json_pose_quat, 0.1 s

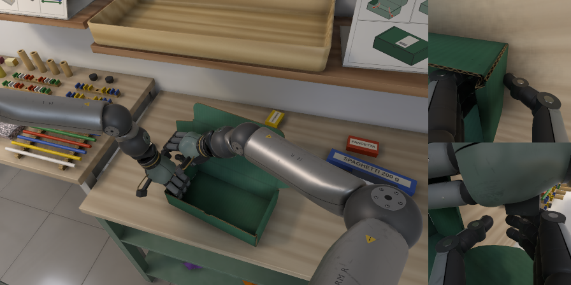R 594 118 114, 14 77 -62, 5 62 78, 16, tips 0 -18 145, 23 16 146, 0 16 147, -23 16 147. L 527 98 26, 10 -28 -95, 19 95 -26, 15, tips 0 13 144, 23 -20 146, 0 -20 146, -23 -19 146. Base. Camera 142 -216 763, 61 27 -75, 35 -94 -6
{"right": {"position": [0.594, 0.118, 0.114], "rotation": [0.054, 0.053, 0.899, 0.430], "gripper": 0.016, "thumb": [0.000, -0.018, 0.145], "index": [0.023, 0.016, 0.146], "middle": [0.000, 0.016, 0.147], "ring": [-0.023, 0.016, 0.147]}, "left": {"position": [0.527, 0.098, 0.026], "rotation": [0.063, 0.086, 0.985, -0.137], "gripper": 0.015, "thumb": [0.000, 0.013, 0.144], "index": [0.023, -0.020, 0.146], "middle": [0.000, -0.020, 0.146], "ring": [-0.023, -0.019, 0.146]}, "base": [0.000, 0.000, 0.000]}

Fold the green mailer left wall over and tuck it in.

{"right": {"position": [0.595, 0.118, 0.108], "thumb": [0.000, -0.017, 0.145]}, "left": {"position": [0.527, 0.097, 0.026], "rotation": [0.063, 0.086, 0.985, -0.138], "gripper": 0.000, "thumb": [0.000, 0.006, 0.141], "index": [0.023, -0.016, 0.145], "middle": [0.000, -0.015, 0.145], "ring": [-0.023, -0.014, 0.145]}}
